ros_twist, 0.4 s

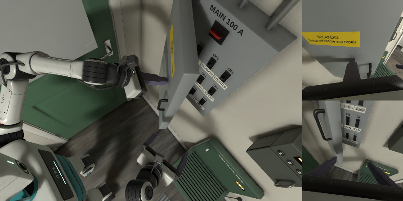R 553 -175 1222, 75 18 -64, 23 -97 0, 128. L 641 14 1372, 77 -29 -57, -35 -94 0, 0. Camera 396 -178 1906, 28 27 -92, 79 -61 6

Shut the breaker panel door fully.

right_twist: {linear: {x: 0.000, y: 0.000, z: 0.000}, angular: {x: 0.00, y: 0.00, z: 0.00}}
right_gripper: {position: 0.128}
left_twist: {linear: {x: 0.181, y: -0.079, z: -0.060}, angular: {x: -0.08, y: -0.19, z: 0.00}}
left_gripper: {position: 0.000}
